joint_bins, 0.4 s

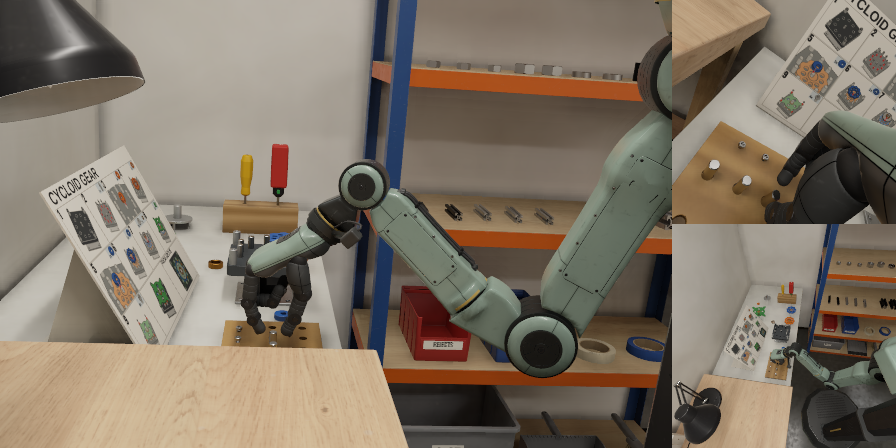R joints -58 14 117 6 -95 -8, 327 476 56, 0 0 -100, 37 93 0, 10, tips 19 35 149, 21 77 150, 8 52 89, -13 48 80. Torso joints 538. Base. Camera -629 715 487, 91 -31 -26, -31 -95 7

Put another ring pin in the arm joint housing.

128 125 125 128 134 127 22 128 128 128 128 128 128 128 128 128 128 128 128 128 128 128 128
